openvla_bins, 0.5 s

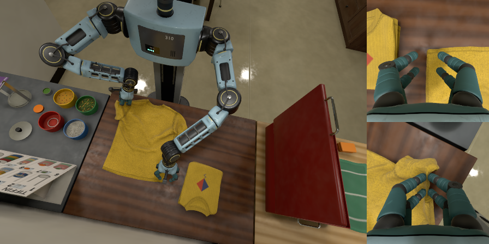R -343 -117 1012, -42 44 79, -25 -90 37, 0, tips 19 -9 131, 19 7 132, -19 6 132, -19 -10 132. L -84 264 862, -16 66 73, -98 -21 -2, 36, tips 19 26 131, 19 -26 130, -19 -26 131, -19 26 131. Base. Camera 1783, 10 -38 -92

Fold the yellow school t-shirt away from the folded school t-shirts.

130 134 146 134 152 122 0 128 128 128 128 128 128 128 128 128 128 128 128 128 128 128 128 128 128 82 128 128 128 128 128 128 128 128 128 128 128 128 128 128 128
